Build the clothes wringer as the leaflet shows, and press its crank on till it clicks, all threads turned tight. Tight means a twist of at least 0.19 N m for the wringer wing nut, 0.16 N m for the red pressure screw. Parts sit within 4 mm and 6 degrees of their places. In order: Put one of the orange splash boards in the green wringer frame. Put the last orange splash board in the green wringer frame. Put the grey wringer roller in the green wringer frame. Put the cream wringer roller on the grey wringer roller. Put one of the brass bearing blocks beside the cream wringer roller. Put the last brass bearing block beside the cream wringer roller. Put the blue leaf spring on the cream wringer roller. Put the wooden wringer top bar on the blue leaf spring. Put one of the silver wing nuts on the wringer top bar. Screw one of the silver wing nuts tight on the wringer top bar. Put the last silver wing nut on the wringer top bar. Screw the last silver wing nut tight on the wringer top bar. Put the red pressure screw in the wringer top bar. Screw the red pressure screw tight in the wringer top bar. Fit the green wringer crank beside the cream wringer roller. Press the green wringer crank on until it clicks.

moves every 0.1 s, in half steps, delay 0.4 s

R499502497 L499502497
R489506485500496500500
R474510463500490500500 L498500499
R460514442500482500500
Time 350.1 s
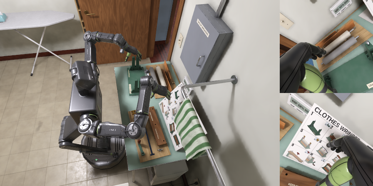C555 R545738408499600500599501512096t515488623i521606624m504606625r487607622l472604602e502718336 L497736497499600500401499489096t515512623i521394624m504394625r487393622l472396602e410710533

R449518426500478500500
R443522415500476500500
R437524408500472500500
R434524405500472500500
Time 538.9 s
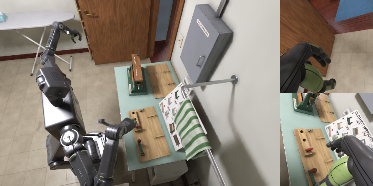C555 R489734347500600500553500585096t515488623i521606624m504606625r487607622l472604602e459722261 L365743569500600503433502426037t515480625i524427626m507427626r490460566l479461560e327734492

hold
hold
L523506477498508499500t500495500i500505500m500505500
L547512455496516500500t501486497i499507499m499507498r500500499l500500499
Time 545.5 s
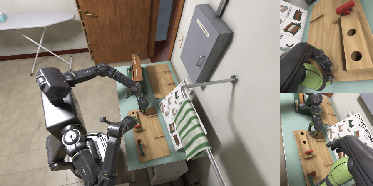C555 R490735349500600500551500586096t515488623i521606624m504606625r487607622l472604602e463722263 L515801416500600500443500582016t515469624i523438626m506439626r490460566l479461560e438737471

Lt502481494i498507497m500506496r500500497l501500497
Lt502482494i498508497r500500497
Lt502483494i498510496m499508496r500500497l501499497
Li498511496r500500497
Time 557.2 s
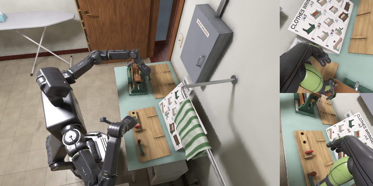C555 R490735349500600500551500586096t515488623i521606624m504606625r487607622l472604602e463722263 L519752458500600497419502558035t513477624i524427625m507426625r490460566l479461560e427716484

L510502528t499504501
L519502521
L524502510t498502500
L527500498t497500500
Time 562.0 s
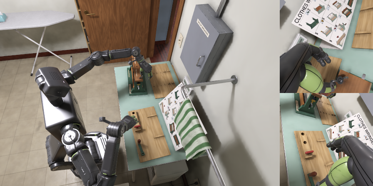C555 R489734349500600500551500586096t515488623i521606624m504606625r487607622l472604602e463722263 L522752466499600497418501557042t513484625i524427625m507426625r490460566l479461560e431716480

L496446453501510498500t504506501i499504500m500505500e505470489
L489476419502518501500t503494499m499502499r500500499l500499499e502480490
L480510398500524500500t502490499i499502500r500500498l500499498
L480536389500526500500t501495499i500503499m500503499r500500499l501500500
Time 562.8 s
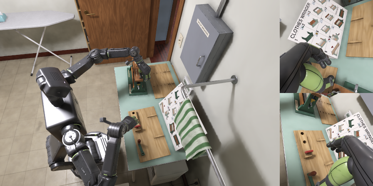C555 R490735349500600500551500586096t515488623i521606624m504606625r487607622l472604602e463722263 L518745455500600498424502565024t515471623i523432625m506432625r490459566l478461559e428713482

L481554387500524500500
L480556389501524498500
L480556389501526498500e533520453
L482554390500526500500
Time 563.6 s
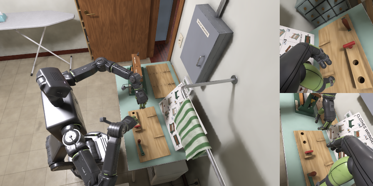C555 R490735349500600500551500586096t515488623i521606624m504606625r487607622l472604602e463722263 L509768404500600499456501590026t515474625i524432626m506432625r490460566l479461560e439723470

L489522454500510500500
L493510480
hold
L498500504498500499500
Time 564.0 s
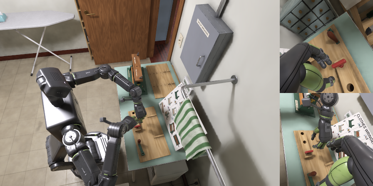C555 R490735349500600500551500586096t515488623i521606624m504606625r487607622l472604602e463722263 L506778382500600500472500596027t515474625i524432626m506432625r490460566l479461560e446729457

hold
hold
L498526499500502500500e499504497
L499548497e499522493
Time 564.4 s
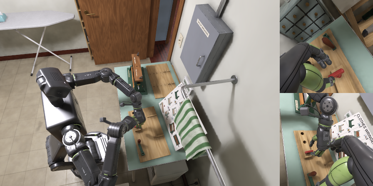C555 R490735349500600500551500586096t515488623i521606624m504606625r487607622l472604602e463722263 L505781376499600500476500597027t515474625i524432626m506432625r490459566l479461560e447731452

L498552499499502497500e501528494
L497542501
L497524503
L497510501500500500500
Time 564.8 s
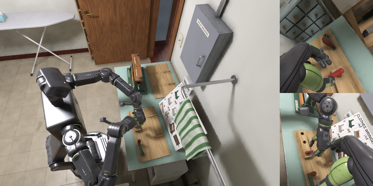C555 R490735349500600500551500586096t515488623i521606624m504606625r487607622l472604602e463722263 L505783376499600499477501597027t515474625i524432626m506432625r490459566l479461560e447732452

hold
Lt500493500i500507500m500505500
hold
Lt500494500i499507500m500505500
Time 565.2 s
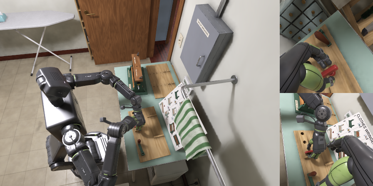C555 R490735349500600500551500586096t515488623i521606624m504606625r487607622l472604602e463722263 L505792376500600499478501597027t515474625i524432626m506432625r490459566l479461560e447737451

Lt500494500i499507500m500505500
Lt500495500i500507500m500505500
Lt500494499i500507499m500505499
Lt501497499i500504499m500501500
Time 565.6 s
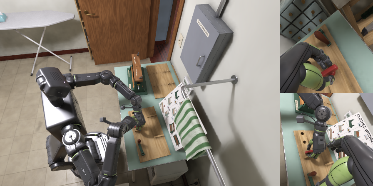C555 R490735349500600500551500586096t515488623i521606624m504606625r487607622l472604602e463722263 L505792376500600499478501597017t515469625i524437626m506436625r490459566l479461560e447737451

Lt502490497i499505498m500503498r500500499l500500499
Lt502484495i498508497m500506497r500500497l500500497
Lt503480493i498510496m500508496
Lr500500497l501499497
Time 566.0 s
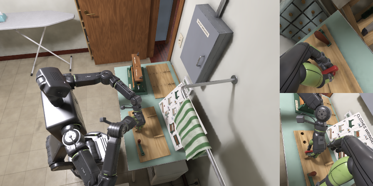C555 R490735349500600500551500586096t515488623i521606624m504606625r487607622l472604602e463722263 L505792376500600499478501597009t514466625i524443627m506440626r490460566l479461560e447737451

Li498511496m499508496r500500497l501499498
Ll501499498
Li497510496r500500497l500500498
hold
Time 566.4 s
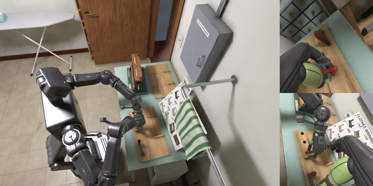C555 R490735349500600500551500586096t515488623i521606624m504606625r487607622l472604602e463722263 L505792376500600499478501597007t514465625i524443626m507441625r490460564l479461558e447737451

Lm499508497r500499497l500500498
hold
L497500503
Lt504481493r499499498l500499499
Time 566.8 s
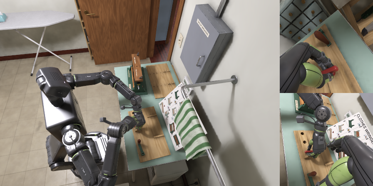C555 R490735349500600500551500586096t515488623i521606624m504606625r487607622l472604602e463722263 L505792376500600499478501597007t514464625i525444626m506441625r490460560l479460554e447737451

hold
hold
L499474502
L498448504500498500500
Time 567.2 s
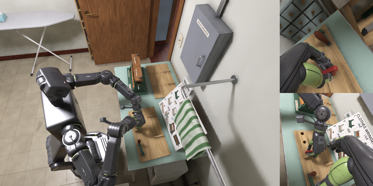C555 R490735349500600500551500586096t515488623i521606624m504606625r487607622l472604602e463722263 L505792376500600499478501597007t514464625i524444626m506441625r490459558l479460552e447737451

L497426518500492500500
L497418538500482500500
Re500500500 L498422571500466500500e474438567
L498430601500452500500e456434588
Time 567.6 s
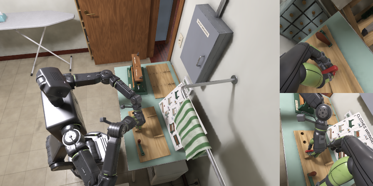C555 R490735349500600500551500586096t515488623i521606624m504606625r487607622l472604602e463722263 L505788376500600499478501597007t514464625i524443626m506441625r490458556l478459552e447736452

L497438614500446500500e448440587
L494440615499444502500e444442576
L495438613499444502500
L497438614500444500500
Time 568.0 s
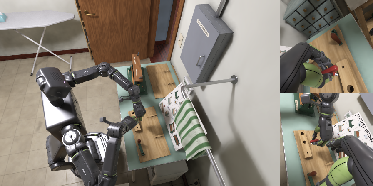C555 R490735349500600500551500586096t515488623i521606624m504606625r487607622l472604602e463722263 L505774384500600499464501593007t515464625i524443626m506441625r490458556l478459552e444725461

L498438617500442500500
L496438616500442500500e442450538
L497438614500444500500e446452529
L497438614499444502500e451458523
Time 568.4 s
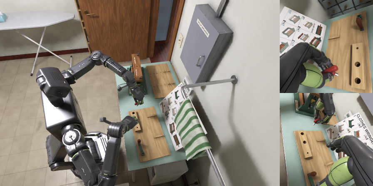C555 R490735349500600500551500586096t515488623i521606624m504606625r487607622l472604602e463722263 L505758412500600499426501567007t515464625i524443626m506441625r490458556l478459552e432713478

L497440614501444503500
L498440617502444501500
L497452618500442500500
L496466622500440500500e473478506
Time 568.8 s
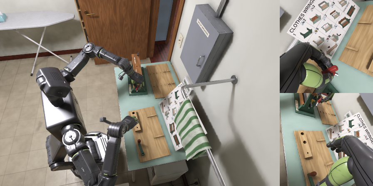C555 R490735349500600500551500586096t515488623i521606624m504606625r487607622l472604602e463722263 L505745437501600499405501531007t515464625i524443626m506441625r490458556l478459552e419703487

L496490627502438501500e481484503
L498508627502438501500e492496503
L498518621502440501500e499504502
L497520610502446501500e507504499
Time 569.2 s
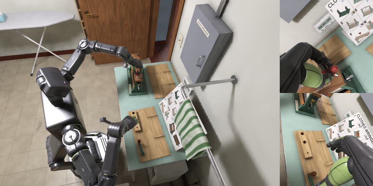C555 R490735349500600500551500586096t515488623i521606624m504606625r487607622l472604602e463722263 L505734459500600499400500493007t515464625i524443626m506441625r490458556l478459552e411697490

L497526588502456501500i497512495r500499499l500499499e510508498
L499528565502468501500e510510498
L499520534500482500500
hold
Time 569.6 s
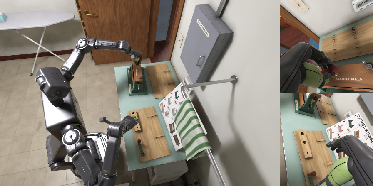C555 R490735349500600500551500586096t515488623i521606624m504606625r487607622l472604602e463722263 L505735489500600500416500445007t515464625i524443626m506441625r490458556l478459552e409695491

hold
hold
hold
hold
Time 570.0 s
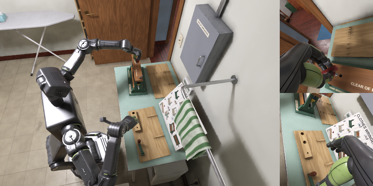C555 R490735349500600500551500586096t515488623i521606624m504606625r487607622l472604602e463722263 L505739501499600500429499430007t514464625i524443626m506441625r490457556l478458551e411697491

L499502497
hold
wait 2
L497516497505500498500
L498528495509500499500
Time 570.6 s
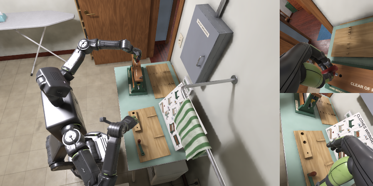C555 R490735349500600500551500586096t515488623i521606624m504606625r487607622l472604602e463722263 L505739501500600500429500430007t514464625i524443626m506441625r490457556l478458551e411697491

L497522497506500501500
hold
hold
hold
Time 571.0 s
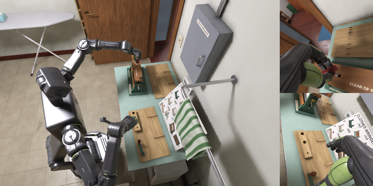C555 R490735349500600500551500586096t515488623i521606624m504606625r487607622l472604602e463722263 L506742500500600502429502430007t514464625i524443626m506441625r490457556l478458551e411698491

hold
L497506501
L497512501
L497514501
L497514501
L498516499
